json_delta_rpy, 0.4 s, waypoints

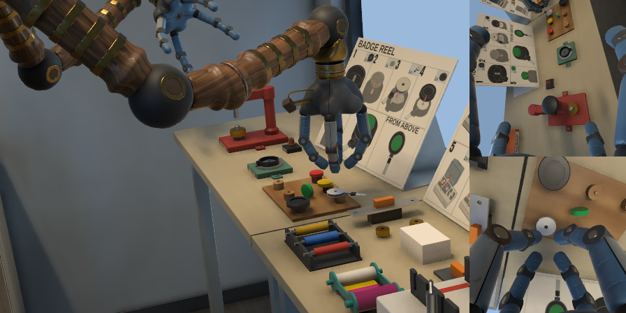R 754 -140 96, -1 0 -100, 50 87 0, 32, tips 0 -26 179, 25 0 179, 0 26 179, -26 0 179. L 634 401 297, 30 -78 -56, -93 -38 3, 195, tips 0 110 179, 110 0 179, 0 -110 179, -110 0 179. Camera 138 -1574 621, 26 92 -30, 95 -30 -11

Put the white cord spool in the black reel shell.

{"right": {"position": {"x": -8.3, "y": -2.7, "z": -50.9}, "rotation": {"roll": -0.1, "pitch": -0.4, "yaw": -0.5}, "thumb": {"thumb_x": 0.0, "thumb_y": -0.6, "thumb_z": -0.4}, "index": {"index_x": 0.1, "index_y": 0.0, "index_z": 0.0}, "middle": {"middle_x": 0.0, "middle_y": -0.1, "middle_z": -0.1}, "ring": {"ring_x": -0.1, "ring_y": 0.0, "ring_z": 0.0}}, "left": {"position": {"x": 0.4, "y": -0.1, "z": -0.2}, "rotation": {"roll": 0.1, "pitch": 0.0, "yaw": 0.0}}}
